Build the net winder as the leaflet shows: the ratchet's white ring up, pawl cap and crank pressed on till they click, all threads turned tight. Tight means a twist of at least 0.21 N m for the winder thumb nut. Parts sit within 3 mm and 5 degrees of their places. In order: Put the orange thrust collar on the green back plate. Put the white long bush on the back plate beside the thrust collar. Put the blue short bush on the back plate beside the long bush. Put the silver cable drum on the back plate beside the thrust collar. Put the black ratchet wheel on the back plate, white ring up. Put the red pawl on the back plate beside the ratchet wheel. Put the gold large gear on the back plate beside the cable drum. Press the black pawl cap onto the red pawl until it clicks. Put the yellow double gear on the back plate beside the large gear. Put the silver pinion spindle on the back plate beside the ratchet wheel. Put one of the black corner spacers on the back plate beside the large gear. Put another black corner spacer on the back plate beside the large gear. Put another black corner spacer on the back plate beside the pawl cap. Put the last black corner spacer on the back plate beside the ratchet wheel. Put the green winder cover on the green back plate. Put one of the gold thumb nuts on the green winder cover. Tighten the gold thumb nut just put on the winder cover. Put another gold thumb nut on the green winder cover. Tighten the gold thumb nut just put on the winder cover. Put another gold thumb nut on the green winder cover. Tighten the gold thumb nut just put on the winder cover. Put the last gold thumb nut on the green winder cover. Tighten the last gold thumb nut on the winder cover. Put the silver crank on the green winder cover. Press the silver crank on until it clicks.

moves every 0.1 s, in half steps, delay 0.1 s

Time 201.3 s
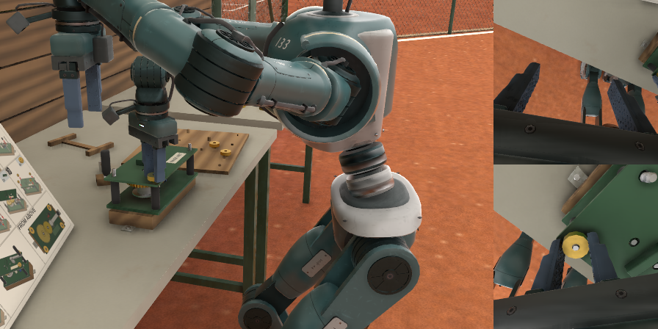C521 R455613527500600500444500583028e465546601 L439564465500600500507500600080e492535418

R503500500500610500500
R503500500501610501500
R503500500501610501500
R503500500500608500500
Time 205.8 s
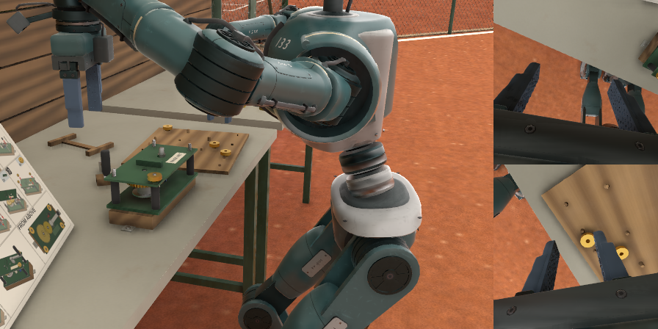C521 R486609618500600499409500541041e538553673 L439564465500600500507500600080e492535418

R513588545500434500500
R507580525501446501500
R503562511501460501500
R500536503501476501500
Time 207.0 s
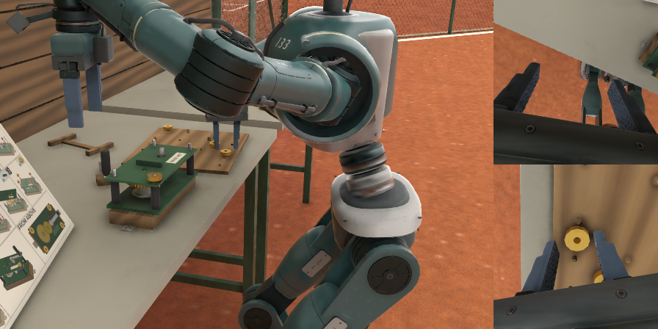C521 R489632629500600500401500485041e548556673 L439564465500600500507500600080e492535418

R499516501
R500508500
hold
hold
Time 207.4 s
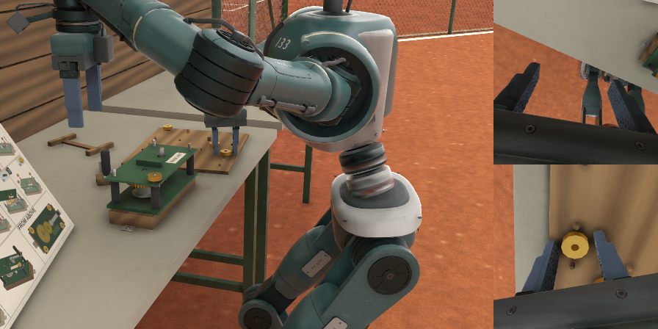C521 R489635629500600500401500484041e545557673 L439564465500600500507500600080e492535418

R500500500500500500477
hold
hold
hold
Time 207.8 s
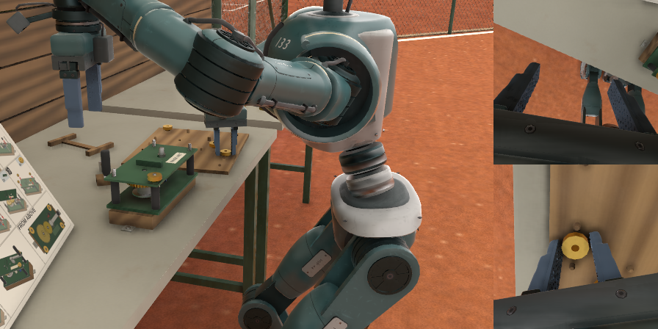C521 R489635629500600500401500484029e545557673 L439564465500600500507500600080e492535418

hold
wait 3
R500484500
R500464500499498501500
R499438499499488501500
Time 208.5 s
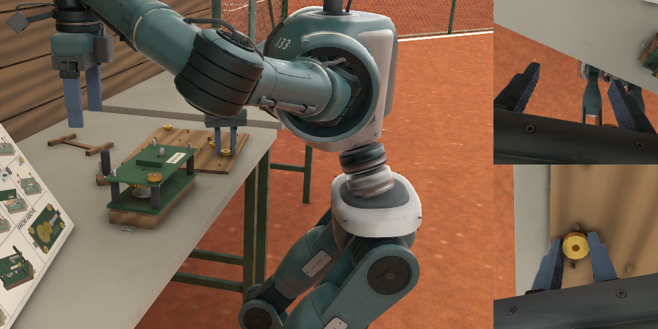C521 R489634629500600500401500484028e546556673 L439564465500600500507500600080e492535418

R498418496500478500500
R495404490501470499500
R491402483501466499500
R482404470500464500500
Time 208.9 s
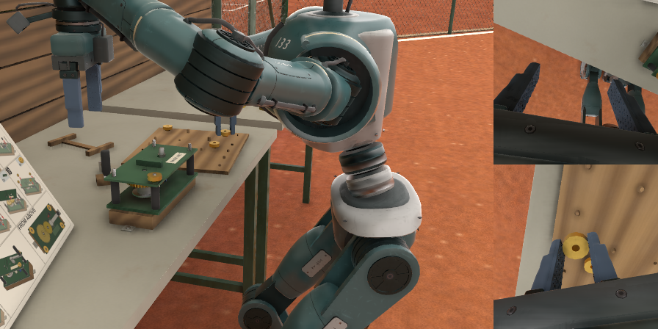C521 R488618628500600500404500471028e549556672 L439564465500600500507500600080e492535418

R473412456500464500500
R463432436500464500500e406464495 Le499500501
R456456421500466500500
R451476414500466500500
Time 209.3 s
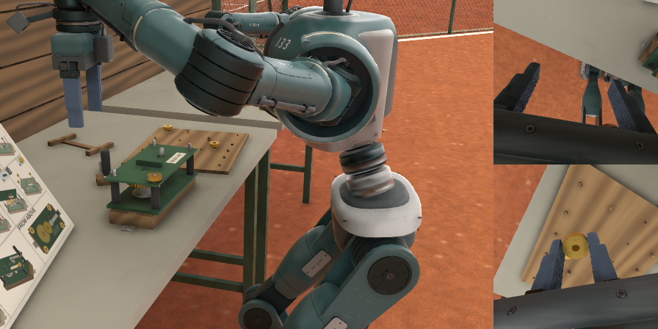C521 R483600619499600500416500446028e536552673 L439564465500600500507500600080e492535418

R448492409499464499500
R447500407500464500500
R447502407499466501500e391470441
R447500407499466501500e401474436
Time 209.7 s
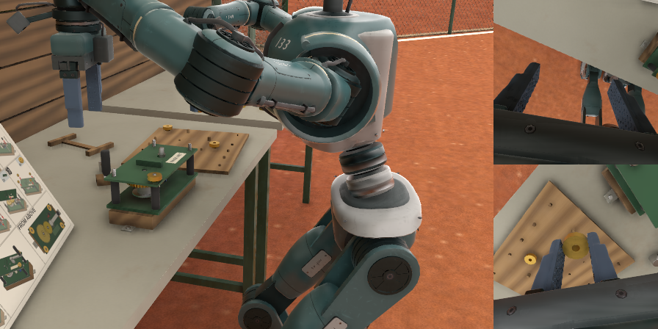C521 R472597600500600501432501427028e510543665 L439564465500600500507500600080e492535418

R448500409499466501500e409480430
R450500407500464500500e415486424
R448500409500464500500e423492421
R447500407497466500500e432496418
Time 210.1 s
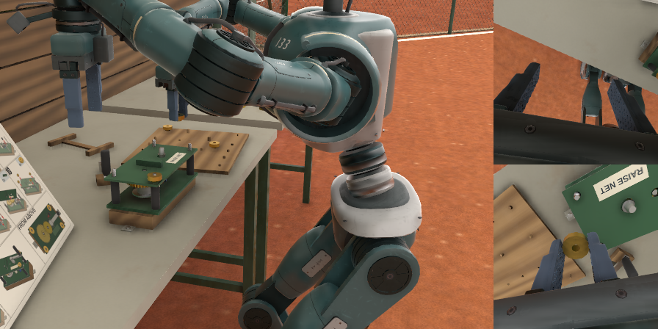C521 R461597581500600501453500412028e489538650 L439564465500600500507500600080e492535418

R447500407497466500500
R447498407499464501500
R448500409501464501500
R448500409500466500500
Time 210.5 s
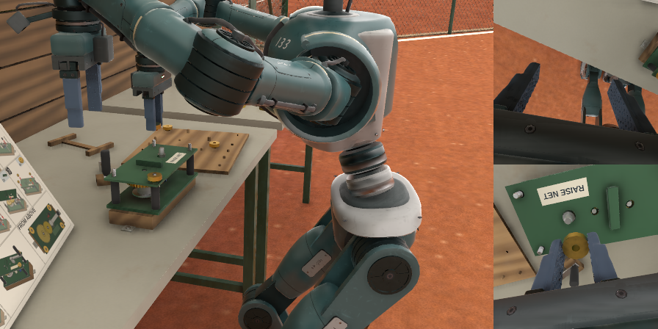C521 R449597561500600500477500403028e475538632 L439564465500600500507500600080e492535418

R448502409499466501500
R450506416499468501500
R455510425499470501500
R468514446500476500500
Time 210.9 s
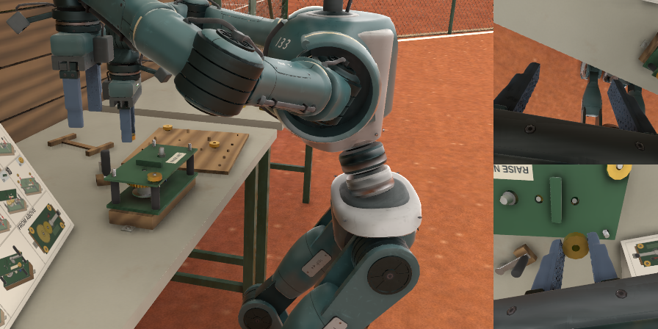C521 R438597542500600500502500400028e467540612 L439564465500600500507500600080e492535418

R480518468501484501500
R490512488
R496504499499498501500
R499500501
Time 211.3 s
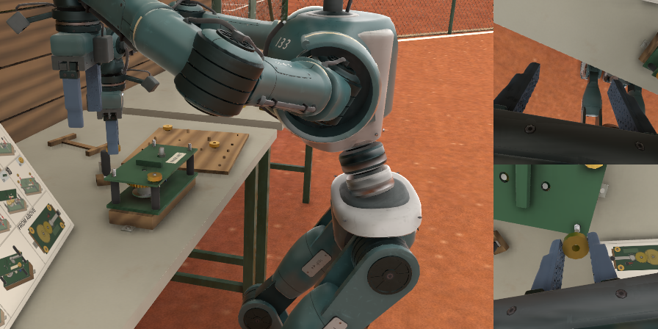C521 R434600534500600501515501401028e465543602 L439564465500600500507500600080e492535418

hold
hold
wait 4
R501512499
R500526497
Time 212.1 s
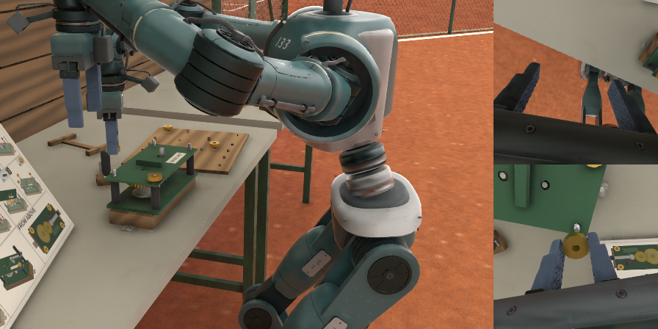C521 R433600534500600500515500401028e465543602 L439564465500600500507500600080e492535418

R500532497
R499530499
R500526500
R500518500
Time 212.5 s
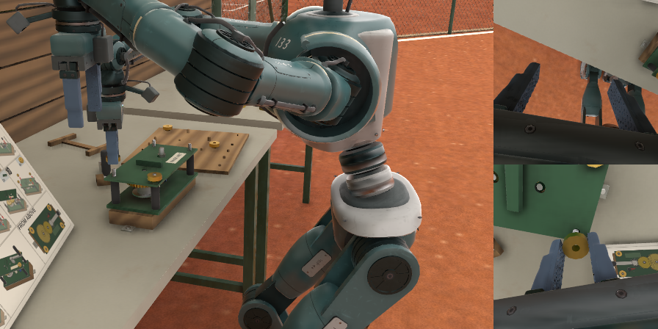C521 R433606534500600500515500401028e465546602 L439564465500600500507500600080e492535418

R500512500
R500510500
R500508500
hold
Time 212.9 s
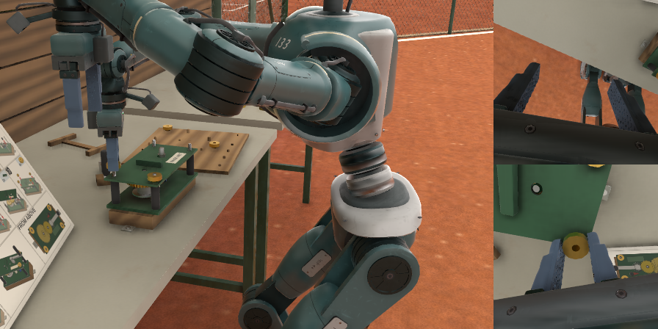C521 R433610534500600500515500401028e465547602 L439564465500600500507500600080e492535418

hold
hold
R500504500
R500510500
R500512500
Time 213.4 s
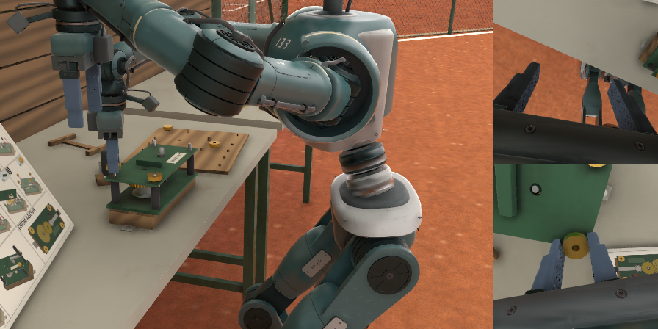C521 R433610534500600500515500401028e465548602 L439564465500600500507500600080e492535418

R500510500500508500500e500498497
R501506499500546500500e501492499
R501506499500588500500
R501506499500610500500
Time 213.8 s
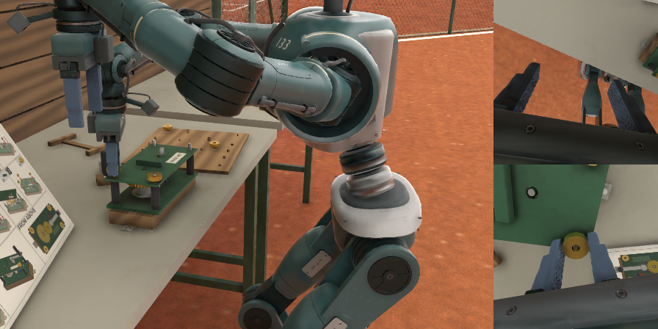C521 R433612534500600500502500400028e465547602 L439564465500600500507500600080e492535418

R501506499499616501500
R500506500499616501500
R500506500500616500500
R500506500500614500500
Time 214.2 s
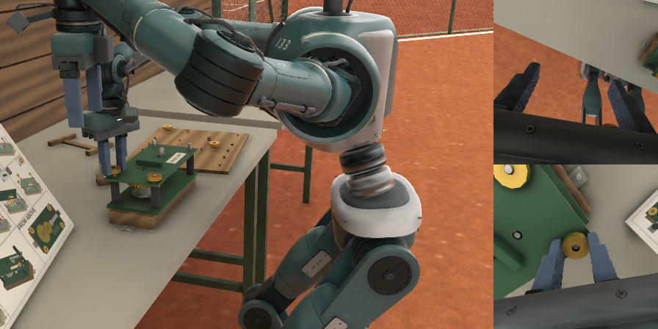C521 R433612534500600500428500430028e465546601 L439564465500600500507500600080e492535418

R500506500499614501500
R501506501499614501500e501484499
R503506500500616500500
R503506500500616500500
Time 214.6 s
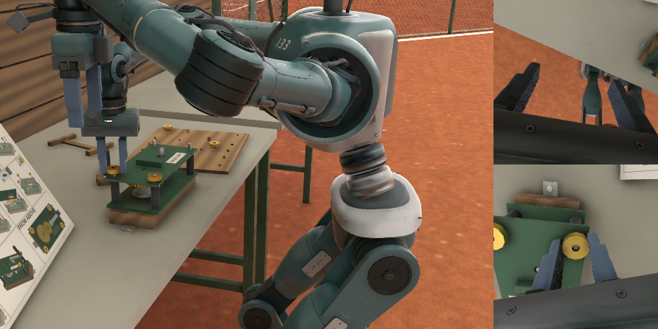C521 R433612534500600499400500505028e465544601 L439564465500600500507500600080e492535418

R503506500500614500500
R503506500500614500500
R503506500500616500500
R503506500500614500500
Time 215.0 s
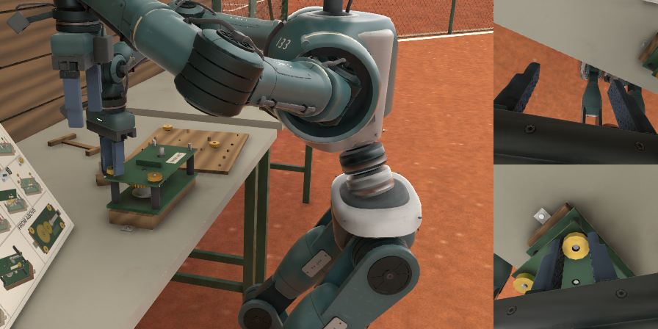C521 R433612534500600499437500578028e465542600 L439564465500600500507500600080e492535418

R503506500500616500500
R503506500500614500500
R503506500500614500500
R503506500500616500500e504480490
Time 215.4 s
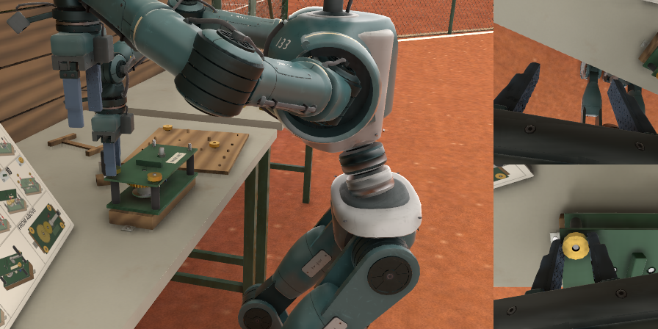C521 R433612534500600499515501599028e466540600 L439564465500600500507500600080e492535418

R504504498500616500500
R504504498500614500500
R504504498500614500500
R503504497500616500500
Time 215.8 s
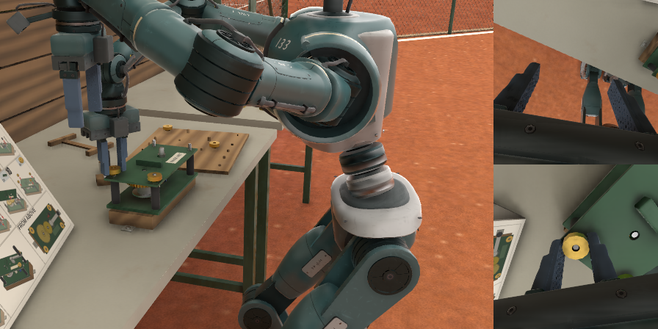C521 R433612534500600500583501555028e466536598 L439564465500600500507500600080e492535418

R503504497500606500500
R501504499500568500500
hold
hold
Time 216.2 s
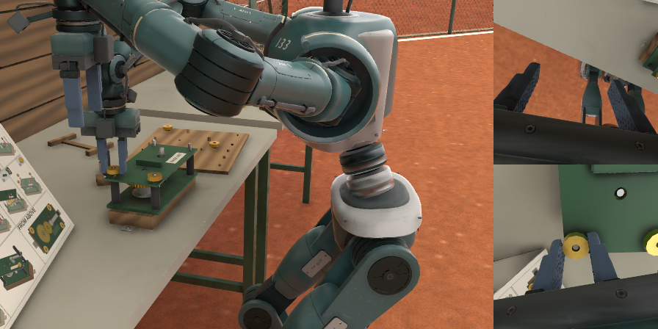C521 R433612534500600500599500488028e467533596 L439564465500600500507500600080e492535418

hold
R501504499500500500510
hold
hold
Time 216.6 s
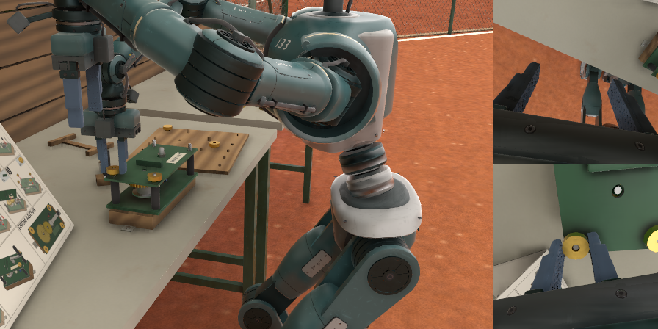C521 R433612534500600500599500486033e467533596 L439564465500600500507500600080e492535418

hold
R501500499500474500500
R500500500500428500500
R500500500500392500500
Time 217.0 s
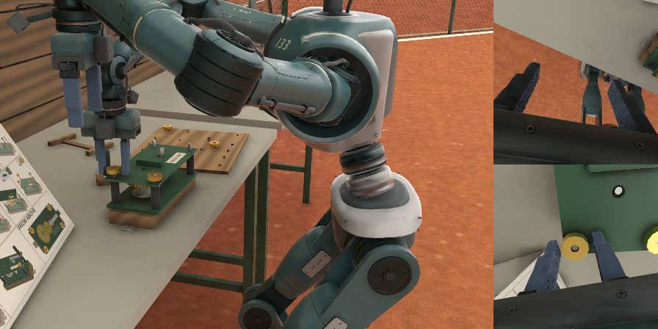C521 R433612534500600500600500493038e467533596 L439564465500600500507500600080e492535418

R500500500500382500500
R500500500500380500500
R499500501500378500500
R500502500501378499500
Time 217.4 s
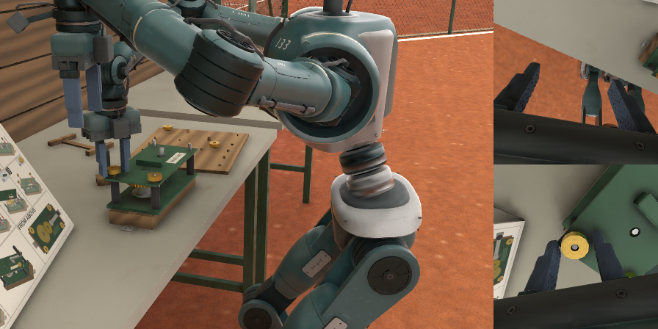C521 R433612534499600500573501568038e466537598 L439564465500600500507500600080e492535418

R500500500501378499500
R500500500500378500500
R500500500500380500500
R500500500501380499500
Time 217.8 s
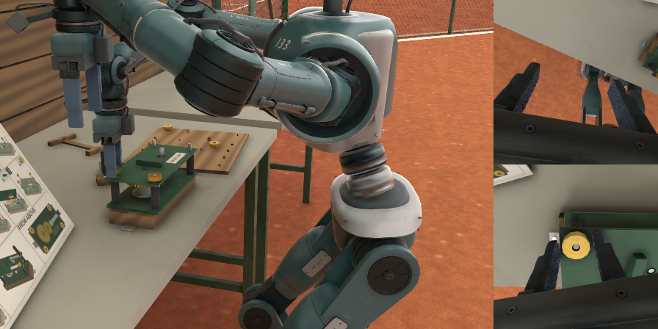C521 R433612534500600500493500600038e465541600 L439564465500600500507500600080e492535418

R500500500501378499500
R500500500499378499500e499504501
R500500500499378499500
R500500500500378500500
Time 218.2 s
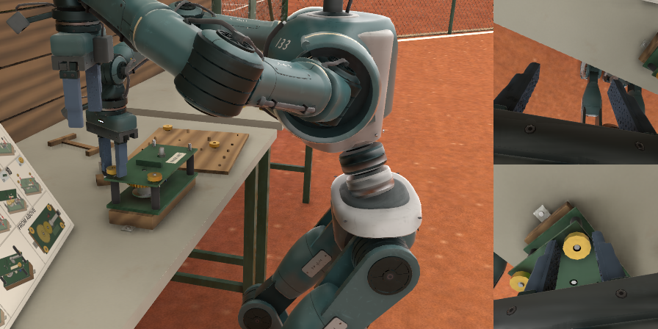C521 R433613534500600500418500558038e465543600 L439564465500600500507500600080e492535418

R500502500500380500500
R500500500501380499500
R500500500501378499500
R500500500500378500500
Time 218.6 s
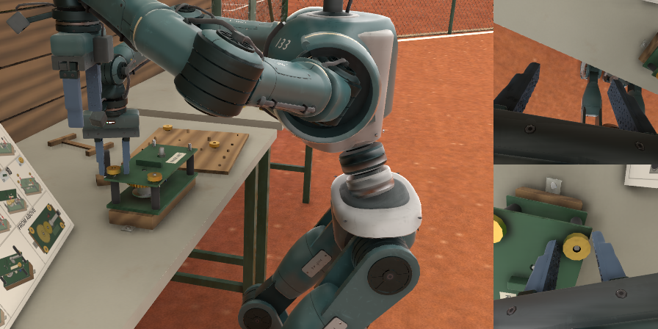C521 R433613534500600500404500473038e465545601 L439564465500600500507500600080e492535418

R500500500500378500500
R500500500501378499500
R500500500501378499500
R500500500500378500500
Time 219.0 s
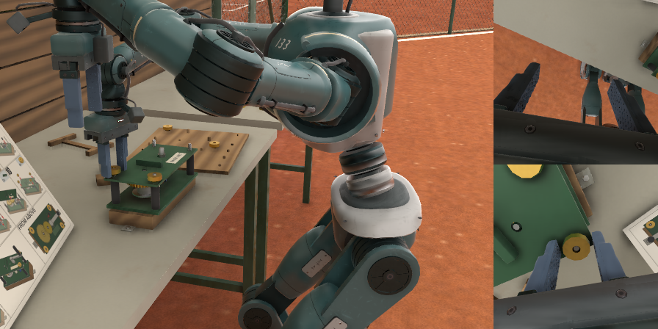C521 R433613534500600500460500408038e465548602 L439564465500600500507500600080e492535418

R500500500500378500500
R500500500501380499500
R500500500501378499500
R500500500500404500481
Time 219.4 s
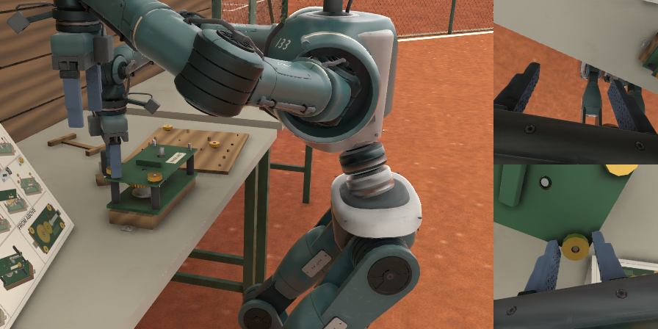C521 R433612534500600500545500411038e464549602 L439564465500600500507500600080e492535418

R500500500500452500500
hold
hold
hold
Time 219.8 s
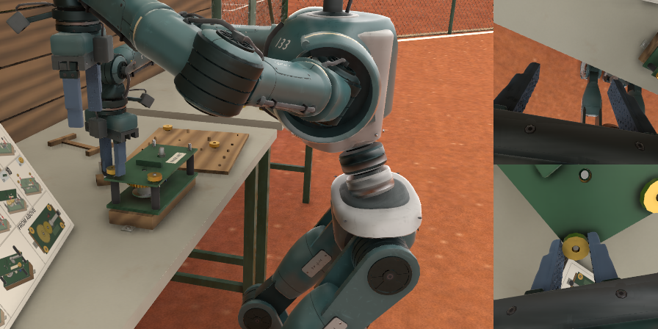C521 R433612534499600500579500438028e464550602 L439564465500600500507500600080e492535418

hold
R501502499500524500500
R501502499500568500500e501488499
R501502499500602500500
R501502499500614500500
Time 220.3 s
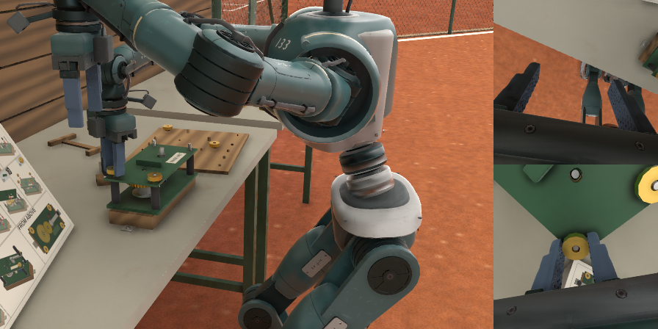C521 R433612534499600500564500423028e464549602 L439564465500600500507500600080e492535418

R501500499499614501500
R501500499499614501500
R501500499499616501500
R501500499500614500500
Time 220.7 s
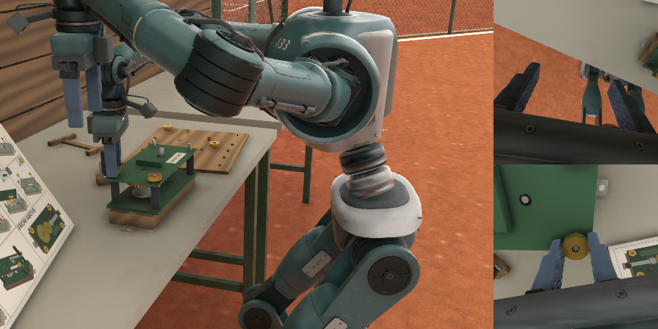C521 R433612534500600500485500401028e465548602 L439564465500600500507500600080e492535418

R501500499499612501500
R501500499499612501500
R500500500499614501500
R500500500499616501500e501486499
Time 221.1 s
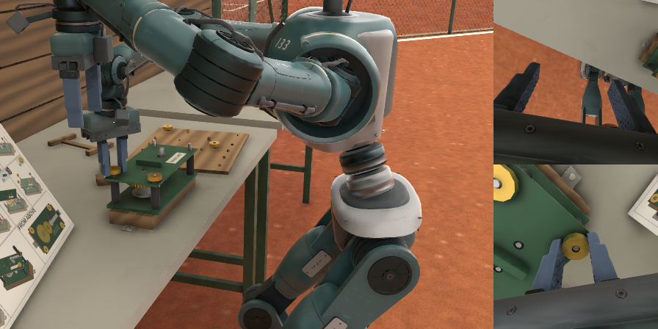C521 R433613534500600500418500443028e465547601 L439564465500600500507500600080e492535418

R500500500499614501500
R503500500499614501500
R503500500499614501500
R503500500500614500500
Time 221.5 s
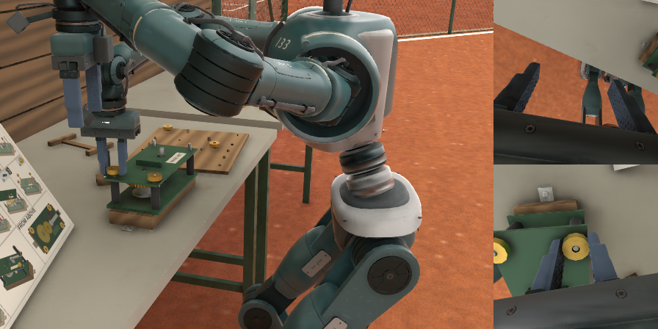C521 R433613534500600500403500524028e465544601 L439564465500600500507500600080e492535418

R503500500501614501500
R503500500501614501500
R503500500500614500500e503482494
R503500500500614500500
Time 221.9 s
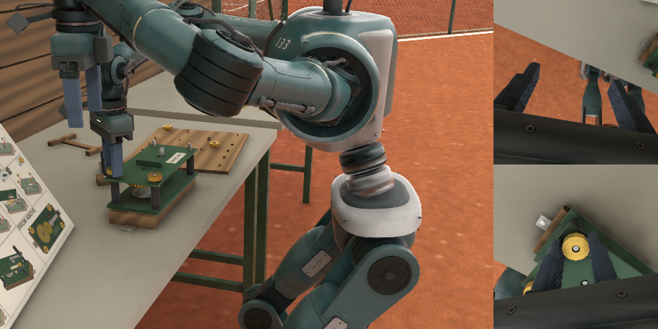C521 R433613534500600500453500588028e465543600 L439564465500600500507500600080e492535418

R503500500500614500500
R503500500500614500500
R503500500500614500500
R504500498500614500500
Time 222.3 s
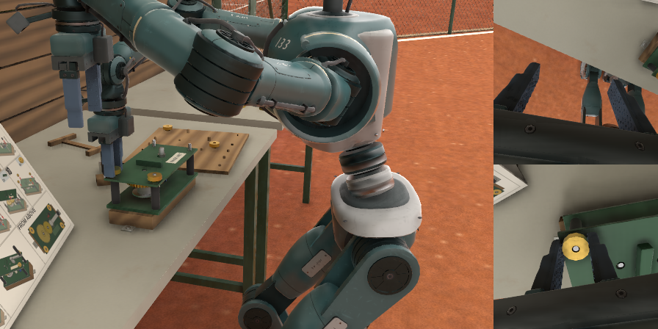C521 R433613534500600500533500594028e466539599 L439564465500600500507500600080e492535418

R504500498501612501500
R504500498501614501500
R503500497500614500500
R503500497499614501500e507476490
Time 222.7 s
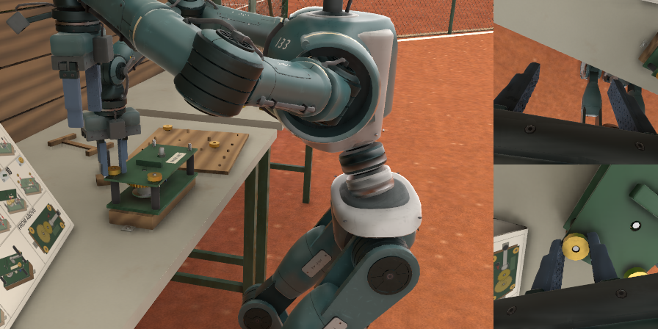C521 R433613534500600500592500539028e466536598 L439564465500600500507500600080e492535418

R501498499499590501500
R501498499500544500500
hold
hold
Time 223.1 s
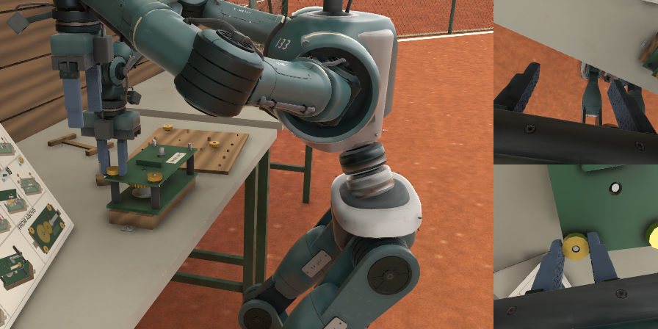C521 R433613534500600500598500479028e467533596 L439564465500600500507500600080e492535418

R501498499500498500510
hold
hold
hold
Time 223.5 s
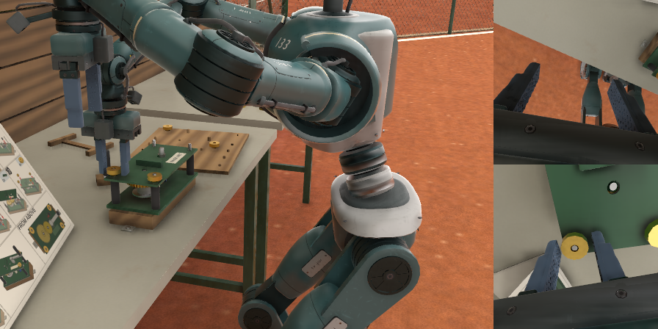C521 R433612534500600500598500479038e467533596 L439564465500600500507500600080e492535418

R500500500500492500500
R500500500500452500500
R500502500500406500500
R500502500500384500500
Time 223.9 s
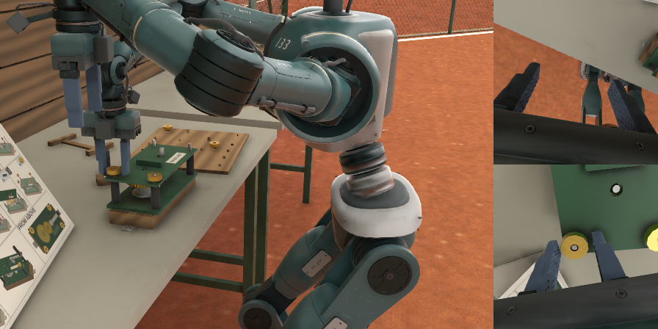C521 R433612534500600500600500493038e467533596 L439564465500600500507500600080e492535418

R500500500499380499500
R499500501501378499500
R500500500500380500500
R500500500500378500500
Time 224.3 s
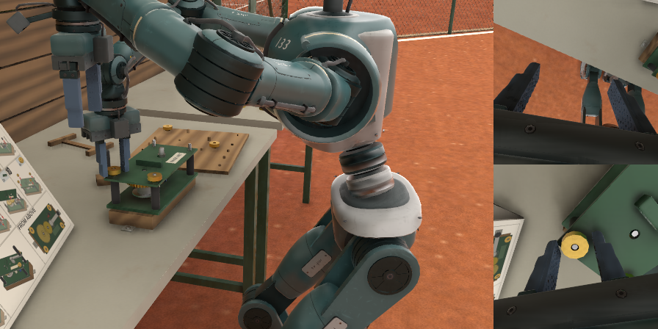C521 R433613534500600500570500571038e466538599 L439564465500600500507500600080e492535418

R500500500500380500500
R500500500501378499500
R500500500501380499500
R500500500500378500500
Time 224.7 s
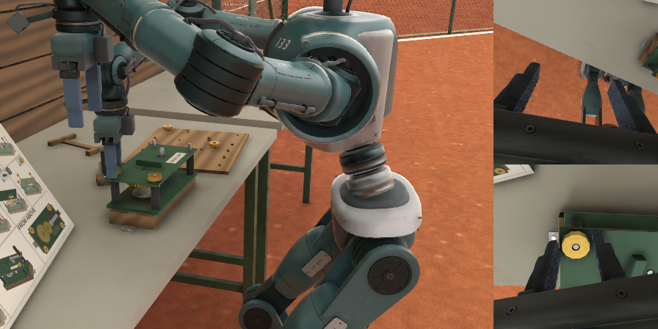C521 R433613534500600500490500599038e465541600 L439564465500600500507500600080e492535418

R499500501500380500500
R500500500499378499500
R500500500501378499500
R500500500501378499500e500504500
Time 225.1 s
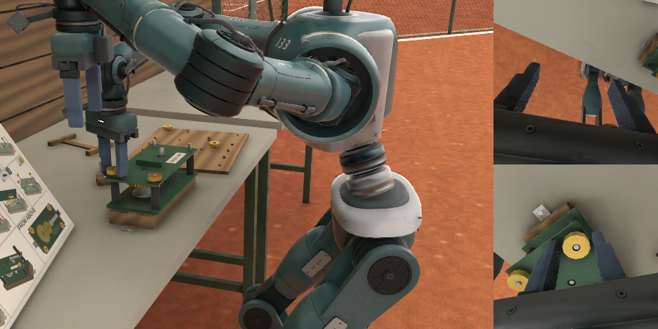C521 R433613534500600500416500555038e465544601 L439564465500600500507500600080e492535418

R500500497500378500500
R499500499500380500500
R500500500501378499500
R500500500501378499500
